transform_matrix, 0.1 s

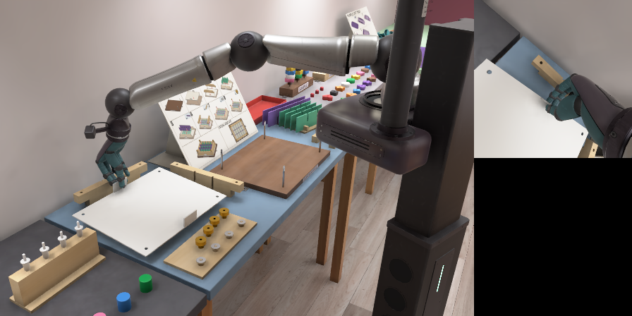R 519 527 913, -35 -15 -92, 85 36 -38, 2, tips 16 36 125, 21 53 125, 4 53 125, -12 50 122, -28 49 109. Base. Camera -552 928 1524, 72 -54 -44, -60 -80 1
matrix: -0.391 0.852 -0.348 0.519 0.920 0.360 -0.152 0.527 -0.004 -0.380 -0.925 0.913; gripper: 0.002; thumb: 0.016 0.036 0.125; index: 0.021 0.053 0.125; middle: 0.004 0.053 0.125; ring: -0.012 0.050 0.122; little: -0.028 0.049 0.109
base: 0.000 0.000 0.000

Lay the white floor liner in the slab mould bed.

matrix: -0.388 0.841 -0.377 0.518 0.922 0.352 -0.162 0.527 -0.004 -0.411 -0.912 0.937; gripper: 0.000; thumb: 0.016 0.052 0.119; index: 0.021 0.046 0.123; middle: 0.005 0.048 0.123; ring: -0.013 0.049 0.121; little: -0.028 0.050 0.109
